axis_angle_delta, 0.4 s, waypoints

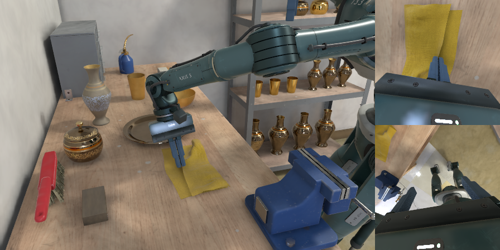R 283 55 362, 0 0 -100, 0 -100 0, 110. L 502 388 24, -28 15 -95, 81 57 -15, 2. Camera 232 1009 466, 33 -83 -44, -93 -36 -2

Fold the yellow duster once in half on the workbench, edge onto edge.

right position: 0.0 0.0 0.0
left position: 0.3 0.2 1.2; rotation: -0.59 0.81 -0.01 4.0; gripper: 0.1
